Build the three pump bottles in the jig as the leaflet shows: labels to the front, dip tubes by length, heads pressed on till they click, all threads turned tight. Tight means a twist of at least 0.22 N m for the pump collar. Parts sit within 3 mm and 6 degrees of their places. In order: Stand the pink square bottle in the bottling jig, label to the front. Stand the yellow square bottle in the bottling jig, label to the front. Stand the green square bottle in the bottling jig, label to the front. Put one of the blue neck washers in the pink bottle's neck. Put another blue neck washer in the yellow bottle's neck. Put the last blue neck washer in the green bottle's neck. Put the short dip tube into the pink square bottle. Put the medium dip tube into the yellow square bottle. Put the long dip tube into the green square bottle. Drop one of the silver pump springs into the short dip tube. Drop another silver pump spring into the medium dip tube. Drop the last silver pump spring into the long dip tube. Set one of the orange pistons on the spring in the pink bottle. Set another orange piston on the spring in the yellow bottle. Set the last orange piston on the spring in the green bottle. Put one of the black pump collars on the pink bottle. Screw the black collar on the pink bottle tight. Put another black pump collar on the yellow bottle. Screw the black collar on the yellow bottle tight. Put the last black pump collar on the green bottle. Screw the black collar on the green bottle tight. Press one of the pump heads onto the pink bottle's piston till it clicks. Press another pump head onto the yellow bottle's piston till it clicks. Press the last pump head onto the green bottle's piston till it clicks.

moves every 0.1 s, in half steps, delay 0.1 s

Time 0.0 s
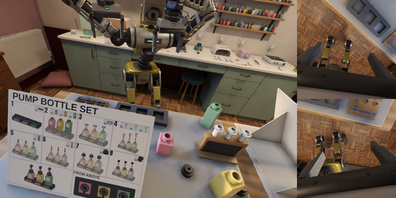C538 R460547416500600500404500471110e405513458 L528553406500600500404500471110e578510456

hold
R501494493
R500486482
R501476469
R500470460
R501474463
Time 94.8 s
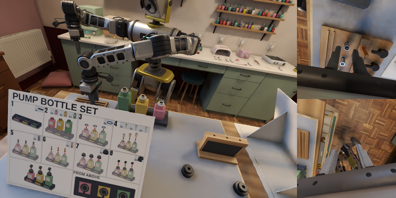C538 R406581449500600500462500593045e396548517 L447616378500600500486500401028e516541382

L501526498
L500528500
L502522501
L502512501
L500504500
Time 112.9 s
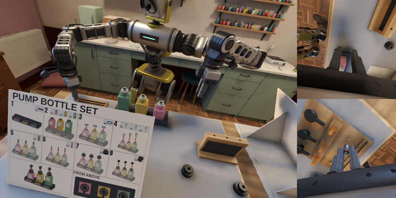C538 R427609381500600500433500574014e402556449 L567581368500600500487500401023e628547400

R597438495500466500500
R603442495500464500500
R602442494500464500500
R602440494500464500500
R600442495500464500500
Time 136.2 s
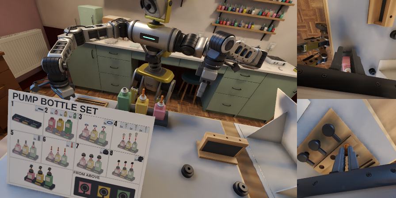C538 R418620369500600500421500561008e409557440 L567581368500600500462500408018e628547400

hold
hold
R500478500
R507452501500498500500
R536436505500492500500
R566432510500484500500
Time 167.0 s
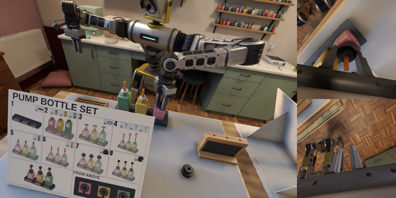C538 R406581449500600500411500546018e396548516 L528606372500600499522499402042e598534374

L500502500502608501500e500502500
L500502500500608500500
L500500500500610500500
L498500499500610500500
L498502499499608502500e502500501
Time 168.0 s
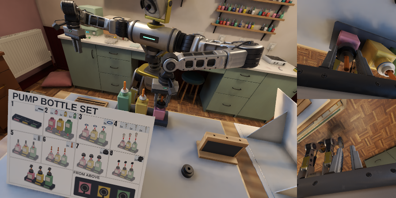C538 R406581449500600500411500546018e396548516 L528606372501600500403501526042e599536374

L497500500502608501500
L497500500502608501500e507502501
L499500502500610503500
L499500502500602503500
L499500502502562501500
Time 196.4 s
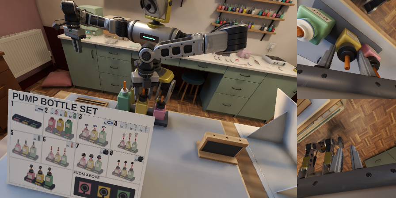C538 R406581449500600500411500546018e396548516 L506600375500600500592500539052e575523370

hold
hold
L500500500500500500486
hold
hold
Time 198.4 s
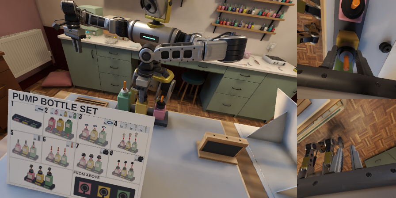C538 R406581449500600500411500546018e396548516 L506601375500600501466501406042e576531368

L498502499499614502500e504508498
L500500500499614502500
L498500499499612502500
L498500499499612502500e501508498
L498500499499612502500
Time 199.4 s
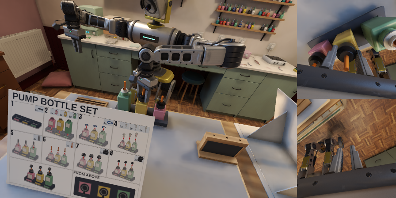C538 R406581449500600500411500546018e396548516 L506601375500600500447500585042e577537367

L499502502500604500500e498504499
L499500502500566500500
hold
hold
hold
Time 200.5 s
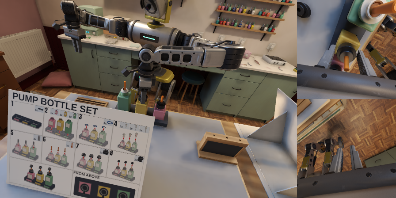C538 R406581449500600500411500546018e396548516 L506601375500600500495500600052e577537366

L500500500500400500500
L500500500500392500500e499490502
L500500500500390500500
L500500500500390500500
L500500500500390500500e499492502
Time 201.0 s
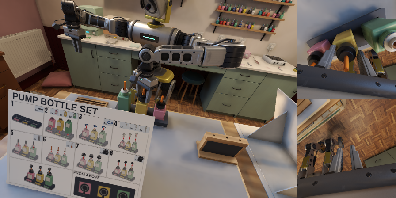C538 R406581449500600500411500546018e396548516 L506601375500600500415500553052e577536367

L500500500500390500500
L500500500500390500500e497486503
L500500500500390500500
L500500500502390501500
L500500500502390501500
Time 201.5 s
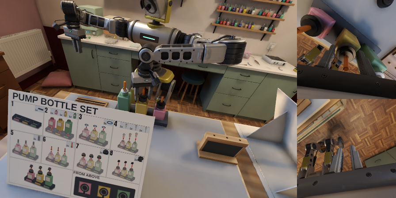C538 R406581449500600500411500546018e396548516 L506601375500600500411500454052e577533367

L500500500500390500500e497486503
L498500499500390500500
L500500500500390500500
L501500498500390500500
L500500500500390500500e497486503
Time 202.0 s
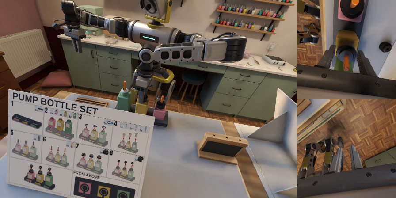C538 R406581449500600500411500546018e396548516 L506601375500600500485500401052e576531368

L500500500500390500500
L500500500500390500500
L500500500500390500500
L500500500500390500500e496484505
L499500502500390500500
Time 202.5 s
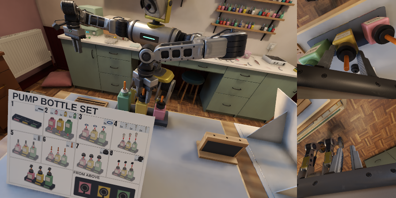C538 R406581449500600500411500546018e396548516 L506601375500600500584500446052e575527369

L500500500500416500500
L500500500500460500500
hold
hold
L500500500500500500484
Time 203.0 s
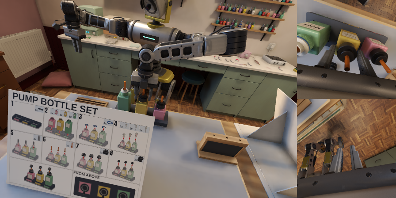C538 R406581449500600500411500546018e396548516 L506601375500600500600500492052e575526369

hold
hold
hold
L500500500500508500491
L500500500500546500500
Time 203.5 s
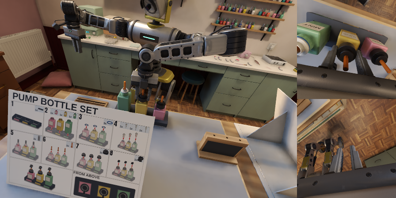C538 R406581449500600500411500546018e396548516 L506601375500600500600500491043e575526369

L500500500500588500500e501506498
L500500500500606500500
L500500500500608500500
L500500500500608500500
L500500500500608500500e503510497
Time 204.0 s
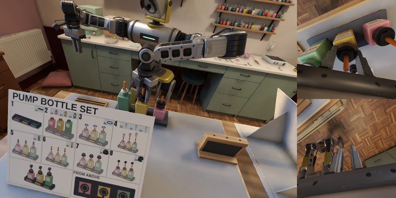C538 R406581449500600500411500546018e396548516 L506601375500600500560500420043e576529368

L500500500500610500500
L498500499500610500500
L500500497499608502500e501510498
L501500498499608502500
L500500500499610502500
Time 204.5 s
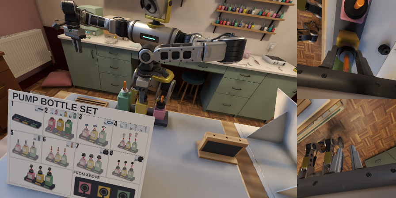C538 R406581449500600500411500546018e396548516 L506601375500600500462500408043e577532367

L498500499499610502500e501508498
L498500499500610500500
L498500499499610502500
L500502500499608502500e500504500
L498500499499608502500
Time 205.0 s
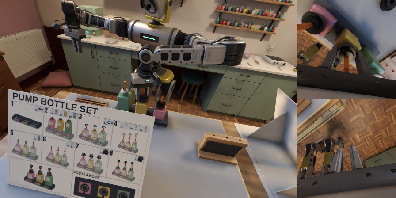C538 R406581449500600500411500546018e396548516 L506601375500600500401500486043e577535367

L497500500499610502500
L497500500499606502500
L497500500500584503500
L497500500500560503500e503502500
L499500502502550501500
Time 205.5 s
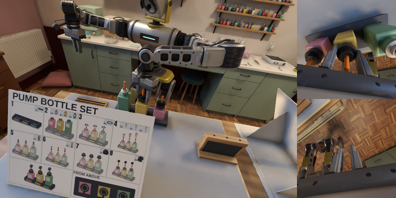C538 R406581449500600500411500546018e396548516 L506601375500600500426500567043e577537366

L499500502502548501500
L499500502500532500500
hold
L500500500500504500500
hold
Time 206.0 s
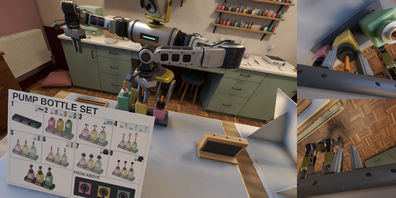C538 R406581449500600500411500546018e396548517 L506601375500600500445500584042e577537366

hold
L502500501500514500500
L502500501500528500500
L500500500500532500500
L498500499500532500500
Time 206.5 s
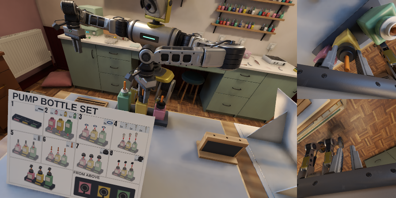C538 R406581449500600500411500546018e396548517 L506601375500600500455500590042e577537366

L497500500500524500504
hold
hold
hold
L500500500
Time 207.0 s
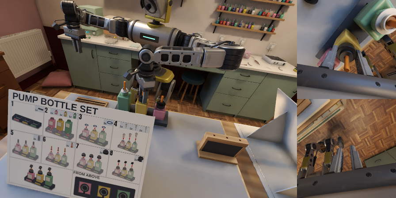C538 R406581449500600500411500546018e396548517 L506601375500600500465500594042e577538366

hold
hold
L500500500500504500510
hold
L500500500500504500500
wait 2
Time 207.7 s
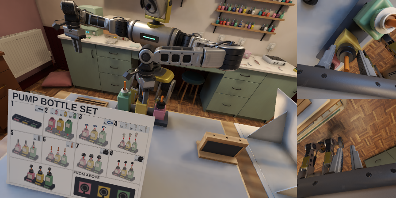C538 R406581449500600500411500546018e396548517 L506601375500600500467500595052e577538366

hold
L500476500
L500448500e502470507
L500420500e502460510
L500408500e504458511
L500422500
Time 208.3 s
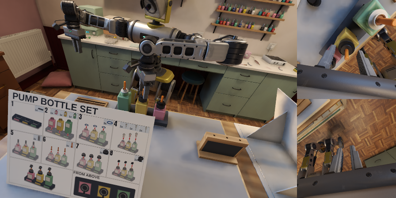C538 R406581449500600500411500546018e396548516 L506588375500600500467500595052e578530368

L500448500
L500474500
hold
hold
hold
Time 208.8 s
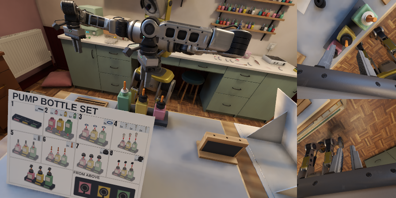C538 R406581449500600500411500546018e396548516 L506578375500600500467500595052e578527369

hold
B500500501
B500500508
B500500521
R501500498 L501500498 B500500536
B500500548
R501500498 B500500559
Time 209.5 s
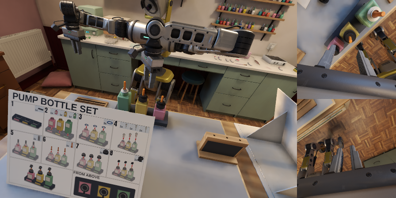C538 R408581440500600500408500539018e392548504 L514578374500600500460500592052e588527375

B500500566
R501500498 L503500500 B500500570
B500500570
B500500568
B500500562
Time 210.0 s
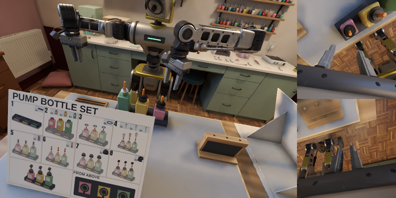C538 R421581412500600500401500514018e389548469 L540579376500600500438500578052e612527397

B500500553
L497500500 B500500541
B500500527
R497500500 B500500512
R496500502
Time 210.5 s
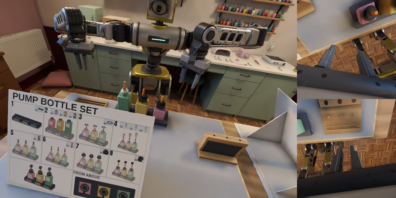C538 R433581397500600501400500498018e391548451 L556578381500600500426500567052e622527410

hold
hold
hold
R516508485500502500539 L522502509500492500500
R532518467 L548502518500482500500
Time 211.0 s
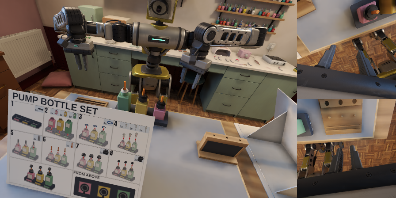C538 R433582397500600500400500499018e391548450 L556579381500600500426500567052e623528411

R552526447500504500500 L577504528500470500500
R565534432 L597504535500462500500
R574538422500504500500 L607504539500458500500
R577540419500506500500 L612504543500456500500e567532599
R577542419500506500500 L612506543501454498500e559534605
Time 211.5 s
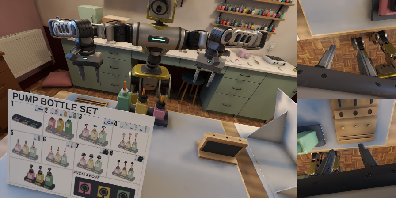C538 R449590380500600501400500502057e399550425 L580580390500600499408500540052e642535432

R577540419497506500500 L612506543501456498500
R577540419497506500500 L606504540501458498500
R579540420498506499500 L596504536500462500500
R578542417498506499500e580512427 L573504527500472500500
R577540416497506500500e586506432 L548504518501482498500
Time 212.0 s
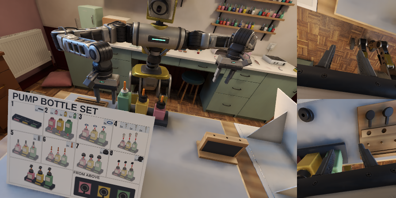C538 R471602358500600501400500508057e419554402 L608581401499600499400499501052e650546458

R576542417497506500500 L523504507501490498500
R576542420 L507500501
R570544426498504499500 L500498500
R558548437500504500500
R533546460499504502500
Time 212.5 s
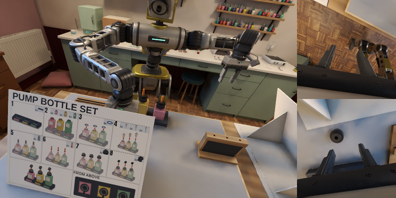C538 R491614337500600501401500513057e445558389 L612581403500600500400500495052e651548460

R512540484497502500500
R500522494
R498506499
hold
hold
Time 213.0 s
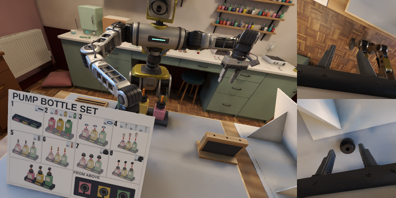C538 R494620333500600500401500514057e449561389 L612581403500600500400500495052e651548460

hold
hold
R499512504
R498526509
R496536507
R497538503
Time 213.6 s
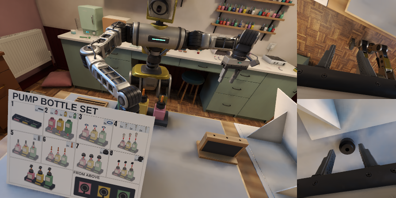C538 R494624335500600500401500514057e448563389 L612581403500600500400500495052e651548460

R500534500
R500524500
R500512500
hold
hold
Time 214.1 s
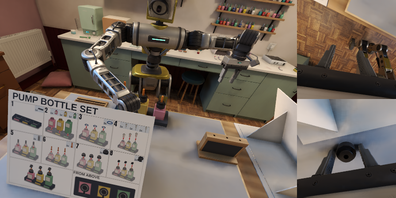C538 R494631335500600500401500514057e448565390 L612581403500600500400500495052e651547460

R500498500500500500482
hold
R500500500
hold
hold
R500500500500500500494
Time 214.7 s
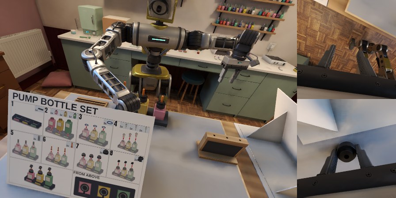C538 R494631335500600500401500514043e448565390 L612581403500600500400500495052e651547460

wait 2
R500476500
R500448500
R501416498
R500396503
R497386513500494500500
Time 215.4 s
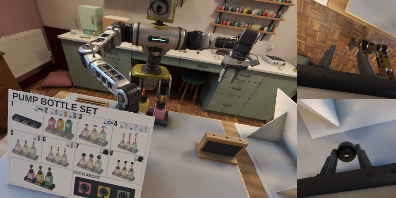C538 R494614335500600500401500514043e446557389 L612581403500600500400500495052e651547460

R493386532500486500500
R487400558502474501500
R481418582503462500500
R478432598503456500500
R475438604502452501500
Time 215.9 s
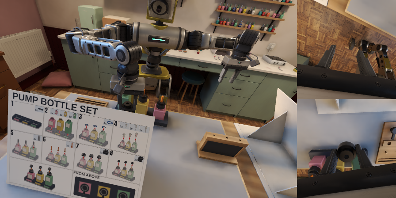C538 R490588352500600499401500487043e432547394 L612581403500600500400500495052e651548460

R477440605502450501500e440462538
R477446602503452500500e445450542
R480474589503460500500e453466538
R486506570503470500500e464490529
R493528539503482500500
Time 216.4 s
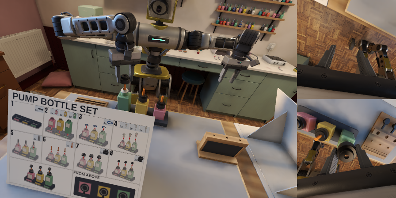C538 R484579377500600499414500450043e419538404 L612581403500600500400500495052e651547460

R498536511
R500526500
hold
hold
hold
R500502500
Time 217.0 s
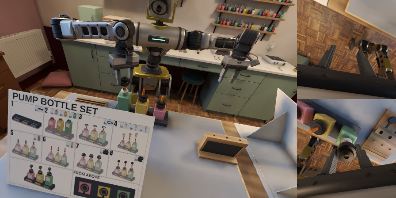C538 R484584379500600500415500447043e417541404 L612581403500600500400500495052e651547460

R503508500
R503512500
R500512500
R500510500
R500510500
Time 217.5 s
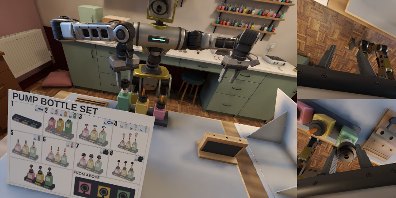C538 R484586379500600500415500447043e417542404 L612581403500600500400500495052e651547460

R500512500
R500512500
R500510500
R500510500
R500512500
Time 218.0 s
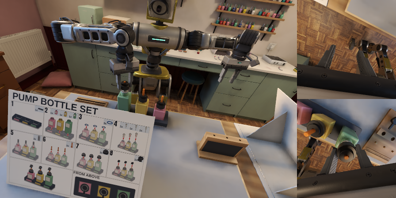C538 R484589379500600500415500447043e417543404 L612581403500600500400500495052e651547460

R500512500
R500510500
R500510500
R500512500
R500512500
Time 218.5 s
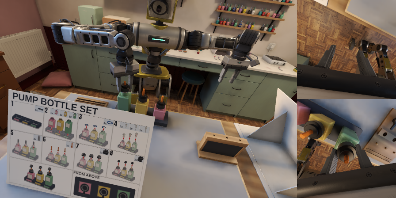C538 R484593379500600500415500447043e417545404 L612581403500600500400500495052e651547460

R500510500
R500510500
R500508500
hold
hold
R500504500500548500500
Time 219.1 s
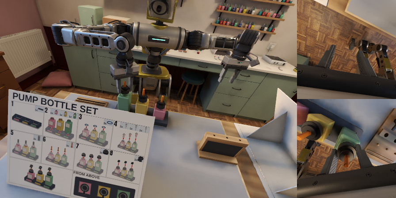C538 R484594379500600500415500447043e417546404 L612581403500600500400500495052e651547460

R500504500500598500500
R500504500500616500500e499492502
R500504500500618500500
R500504500500620500500
R500504500498620499500
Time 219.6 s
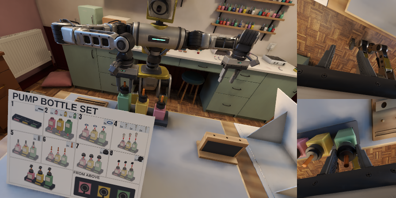C538 R484594379500600500406500534043e417545404 L612581403500600500400500495052e651547460

R500504500498618499500
R501504498500618500500e499490502
R501504498500618500500
R501504498498618499500
R500504500498620499500
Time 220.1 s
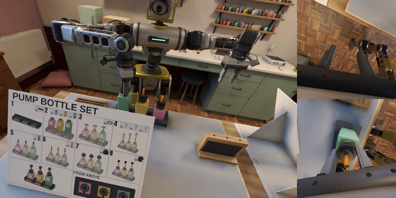C538 R484594379500600500488500599043e417543404 L612582403500600500400500495052e651548460

R500504500498620499500
R501504498500618500500e499490502
R501504498500618500500
R501504498500618500500
R500504500500618500500
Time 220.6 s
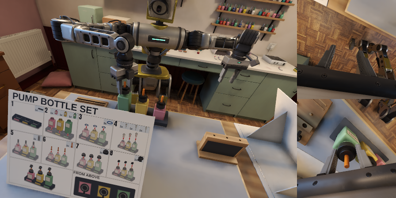C538 R484595379500600500584500554043e417542405 L612581403500600500400500495052e651547460

R498504499499620502500
R498504499499620502500
R500504500500618500500e502488501
R500504500500618500500
R500504500500618500500
